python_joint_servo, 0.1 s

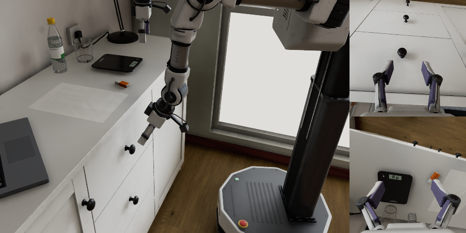R joints 122 -21 68 14 -53 10, 651 -62 1081, 0 0 -100, 0 100 0, 96. L joints 104 12 97 -30 22 3, 603 298 860, 45 -14 -88, 25 97 -2, 62. Torso joints 794. Camera 458 1211 1532, 4 -84 -54, -100 -6 2
right.servo_j([2.132, -0.364, 1.192, 0.237, -0.921, 0.168])
right.gripper.move(0.096)
left.servo_j([1.807, 0.215, 1.696, -0.520, 0.382, 0.059])
left.gripper.move(0.062)
torso.move(0.794)

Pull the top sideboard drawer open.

right.servo_j([2.132, -0.364, 1.192, 0.238, -0.922, 0.167])
left.servo_j([1.697, 0.168, 1.637, -0.460, 0.559, 0.012])
